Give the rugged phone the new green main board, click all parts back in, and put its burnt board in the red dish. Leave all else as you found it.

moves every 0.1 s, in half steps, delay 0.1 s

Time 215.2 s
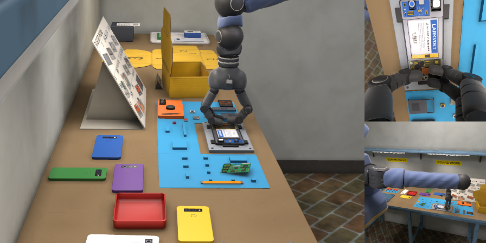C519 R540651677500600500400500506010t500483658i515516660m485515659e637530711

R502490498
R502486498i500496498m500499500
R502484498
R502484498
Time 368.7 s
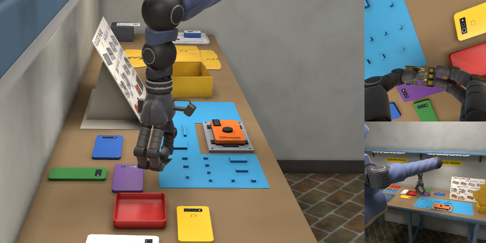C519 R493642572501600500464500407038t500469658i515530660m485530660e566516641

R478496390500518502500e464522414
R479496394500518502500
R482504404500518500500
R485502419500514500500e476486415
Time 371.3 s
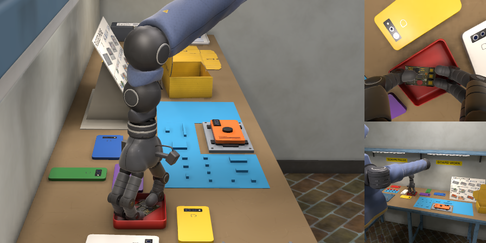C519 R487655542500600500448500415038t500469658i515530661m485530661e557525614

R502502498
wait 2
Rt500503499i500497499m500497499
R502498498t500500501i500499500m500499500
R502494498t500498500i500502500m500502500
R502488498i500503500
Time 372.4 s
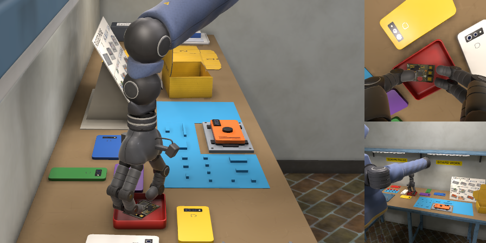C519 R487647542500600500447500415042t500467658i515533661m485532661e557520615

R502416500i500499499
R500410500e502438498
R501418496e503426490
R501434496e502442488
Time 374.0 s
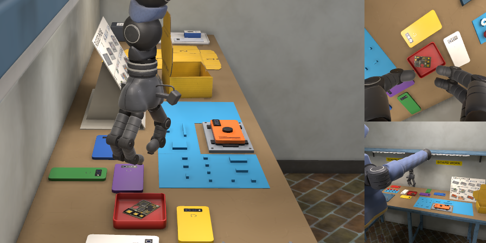C519 R487623543500600500447500415042t500467658i515532660m485532661e559501616

done
